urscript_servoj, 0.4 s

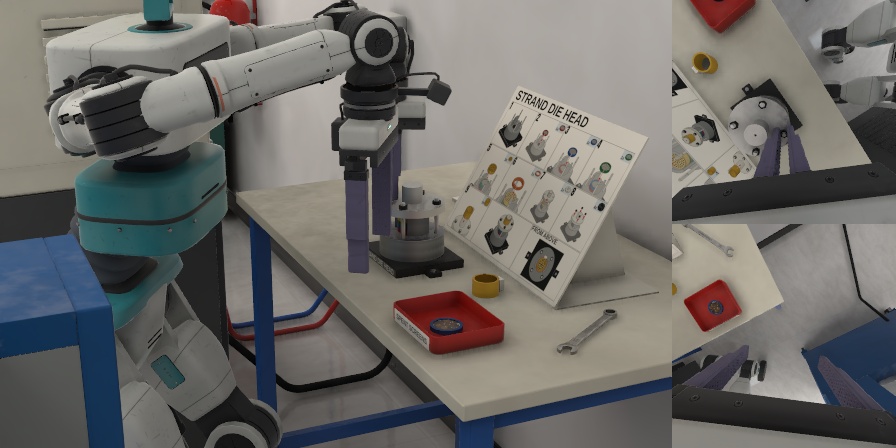R joints 111 57 -94 89 -79 103 -147, 479 -345 225, 0 0 -100, 0 -100 0, 128. L joints 95 51 -89 118 95 -92 -14, 392 201 121, 0 0 -100, -99 -15 0, 12. Torso joints 282. Base. Camera 762 -1642 706, -23 92 -32, 97 24 -2
servoj([1.9340, 0.9885, -1.6467, 1.5564, -1.3719, 1.7999, -2.5577]) # right
rq_move(0) # right
servoj([1.6524, 0.8962, -1.5556, 2.0675, 1.6575, -1.6132, -0.2459]) # left
rq_move(231) # left
set_torso([0.282])
set_base([0.000, 0.000, 0.0000])

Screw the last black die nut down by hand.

servoj([1.9322, 0.9891, -1.6475, 1.5585, -1.3730, 1.7975, -2.5567]) # right
servoj([1.6316, 0.8956, -1.5354, 2.0653, 1.6495, -1.6271, -1.1738]) # left
rq_move(254) # left
set_torso([0.283])
set_base([0.000, 0.000, -0.0001])
